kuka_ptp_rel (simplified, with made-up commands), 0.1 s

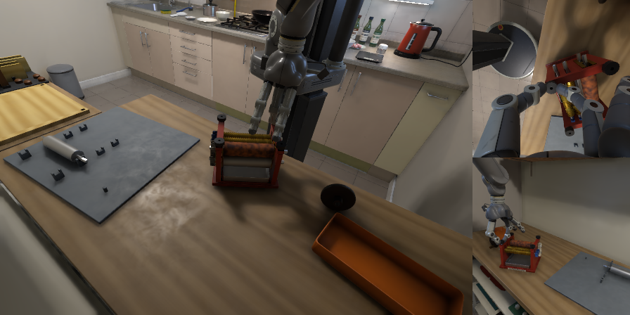R joints -74 8 -28 131 -8 49 -5, 321 280 164, 1 0 -100, 82 57 1, 17, tips 0 -21 175, 30 124 157, 0 19 177, -30 126 155. Torso joints 790. Base. Camera 745 682 480, -45 -62 -65, -84 54 7

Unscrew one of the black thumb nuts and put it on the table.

PTP_REL {A1 -0.56, A2 0.16, A3 -0.53, A4 0.00, A5 0.25, A6 -0.12, A7 -10.34}
GRIP(1.7)
SET_torso({t1 1.0})
